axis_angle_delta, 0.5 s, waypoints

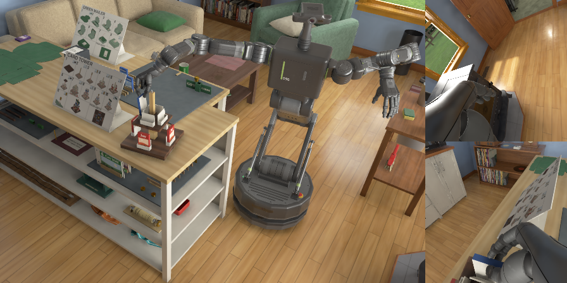R 625 -597 244, 57 13 -81, 1 -99 -15, 8, tips 15 33 125, 23 55 125, 6 56 125, -11 43 56, -22 41 51. L 276 428 293, 0 0 -100, -86 -50 0, 96, tips 15 12 123, 21 -106 124, 4 -106 125, -13 -107 122, -28 -104 102. Base. Camera 1966 259 1183, -75 -27 -60, -39 92 7

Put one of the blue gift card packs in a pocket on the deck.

right position: 0.0 0.3 -0.7; rotation: -0.66 0.74 -0.09 4.3; gripper: 0.0; thumb: 0.1 1.2 -0.3; index: -0.1 -0.6 -0.2; middle: 0.0 -0.6 -0.3; ring: 0.0 0.0 0.0; little: 0.1 -0.1 0.1
left position: 0.0 0.0 0.0
base: 0.0 0.0 0.0
